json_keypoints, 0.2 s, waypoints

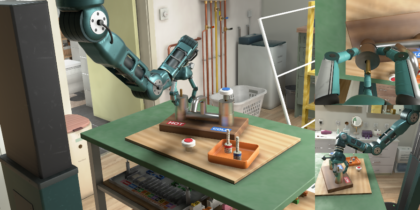R 588 148 125, 1 0 -100, -31 -95 -1, 52, tips 0 -34 152, 30 17 152, -30 17 152. Base. Camera -512 -925 631, 63 70 -32, 73 -68 -6
{"arm": {"points": [587.0, 148.0, 245.2, 599.0, 182.9, 125.4, 576.6, 114.0, 125.0], "thumb": [0.0, -34.2, 152.1], "index": [30.3, 17.5, 152.4], "middle": [-29.7, 17.2, 152.5]}, "base": [0.0, 0.0, 0.000]}

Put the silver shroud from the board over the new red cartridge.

{"arm": {"points": [587.2, 148.1, 246.1, 599.3, 183.8, 126.3, 576.4, 113.2, 125.9], "thumb": [0.0, -35.2, 152.1], "index": [31.3, 18.5, 152.4], "middle": [-30.7, 18.2, 152.4]}, "base": [-0.1, 0.0, 0.000]}
